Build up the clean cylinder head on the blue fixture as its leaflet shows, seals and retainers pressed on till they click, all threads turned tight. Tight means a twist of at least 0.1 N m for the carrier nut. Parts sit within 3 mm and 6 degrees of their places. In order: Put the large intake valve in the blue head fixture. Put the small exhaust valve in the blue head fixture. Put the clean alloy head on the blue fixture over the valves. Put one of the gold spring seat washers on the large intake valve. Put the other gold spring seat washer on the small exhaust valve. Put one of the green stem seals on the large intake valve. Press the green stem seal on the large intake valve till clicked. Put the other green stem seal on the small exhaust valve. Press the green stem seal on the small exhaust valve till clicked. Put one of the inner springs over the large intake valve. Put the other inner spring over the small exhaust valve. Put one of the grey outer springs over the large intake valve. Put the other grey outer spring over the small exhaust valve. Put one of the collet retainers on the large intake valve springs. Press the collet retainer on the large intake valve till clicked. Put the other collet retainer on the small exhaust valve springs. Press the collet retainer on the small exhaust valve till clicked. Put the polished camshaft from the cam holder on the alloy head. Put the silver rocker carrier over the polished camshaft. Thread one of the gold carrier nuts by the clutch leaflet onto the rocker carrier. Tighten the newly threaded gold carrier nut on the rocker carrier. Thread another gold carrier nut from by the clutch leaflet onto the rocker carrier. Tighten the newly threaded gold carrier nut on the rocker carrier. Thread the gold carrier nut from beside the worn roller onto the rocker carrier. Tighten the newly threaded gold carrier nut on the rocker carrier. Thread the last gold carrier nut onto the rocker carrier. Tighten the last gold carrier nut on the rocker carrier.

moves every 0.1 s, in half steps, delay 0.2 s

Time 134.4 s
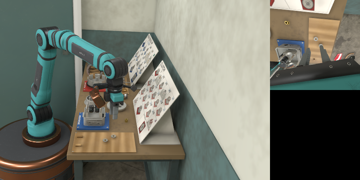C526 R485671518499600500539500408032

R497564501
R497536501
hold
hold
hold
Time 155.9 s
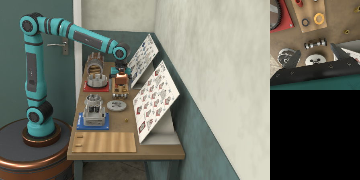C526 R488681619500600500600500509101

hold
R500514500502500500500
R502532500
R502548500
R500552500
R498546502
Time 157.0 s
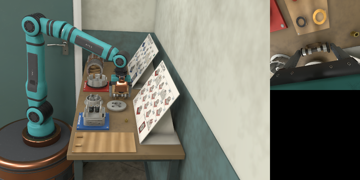C526 R488692619500600501600500509101

hold
R498498500500500500460
R498498500500500500460
R498498502500500500460
R498498502500500500490
R498484502500500500490
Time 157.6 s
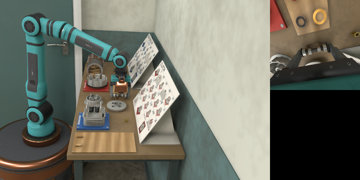C526 R488692619500600501600500509088

R498458500500500500490
R498418500
R498380500
R495356493
R490346479
R476362450
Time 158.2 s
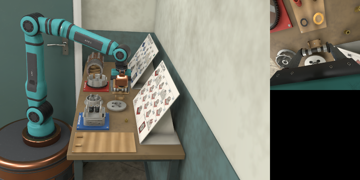C526 R488677619500600501600500509088

R464392412
R451430381
R442462362
R439482354498500500500
R437494352
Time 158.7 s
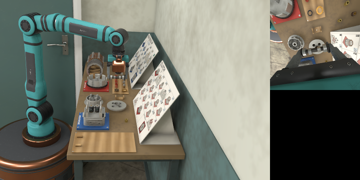C526 R482656601500600501600500509088

R437498350
R437500350
R437498350
R437498350
R441502356
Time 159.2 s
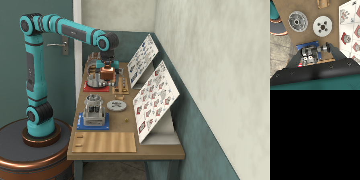C526 R469656571500600501600500509088

R446508367
R457518396
R472532433
R485532469
R493522491
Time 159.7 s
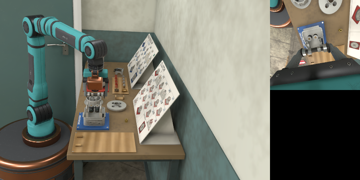C526 R460658546500600501600500509088

hold
hold
hold
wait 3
R500512502
R502528502
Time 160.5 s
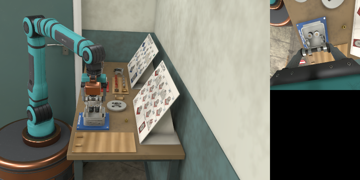C526 R459661545500600500600500509088

R502542502
R502544500
R500542500
R498536502
R498532502
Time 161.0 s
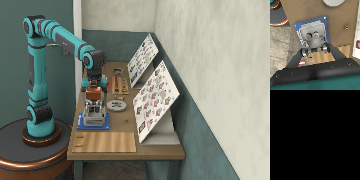C526 R460669545500600500600500509088

R496526502
R498522502
R498518502
R498512502
hold
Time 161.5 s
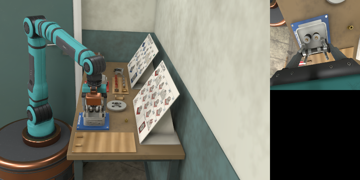C526 R460676545500600500600500509088

hold
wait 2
R498500502500500500510
R498500502500500500509
R498498502
hold
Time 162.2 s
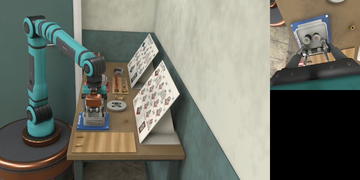C526 R460677545500600500600500509098

R498480502
R498450502
R499414514500498500500
R501382538500494500500
R505384577500484500500
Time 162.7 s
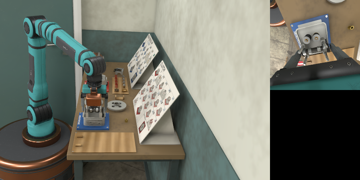C526 R460673545500600500600500509097

R508414621500472500500
R512452653500464500500
R513480670500460500500
R513492675500458498500
R513498678502458499500
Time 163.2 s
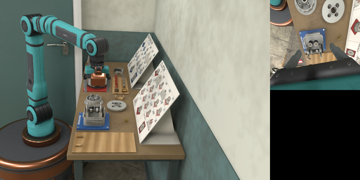C526 R462655565499600500597501524097

R513498678503458499500
R513500678502458501500
R514498678500458500500
R514498677501458498500
R515500678503460499500
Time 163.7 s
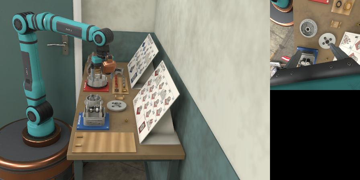C526 R465655600499600499586501551097

R514500678503460500500
R515500678503460500500
R514500678503458500500
R514498677503458500500
R513498677503458500500
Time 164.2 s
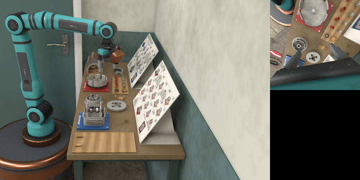C526 R468655636499600499568501573097

R514500679502458499500
R515500679502458499500
R513500678502460499500
R515500677504460500500
R515500677504460500500
